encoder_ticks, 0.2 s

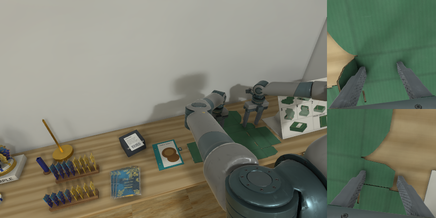R joints 70 30 -90 62 82 -71 34, 723 -256 801, 0 6 -100, 0 -100 -6, 70. L joints 73 -2 -99 42 84 -71 46, 725 -15 795, 0 0 -100, 0 -100 0, 70. Torso joints 784. Base. Camera -53 408 1645, 79 -12 -60, -22 -97 -8
2846,2386,1020,2756,2979,1238,2430,70,2874,2027,922,2527,3003,1235,2573,70,784,0,0,2048

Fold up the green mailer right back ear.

2839,2375,1021,2738,2977,1244,2425,70,2859,2012,924,2489,3001,1246,2551,70,783,0,0,2048
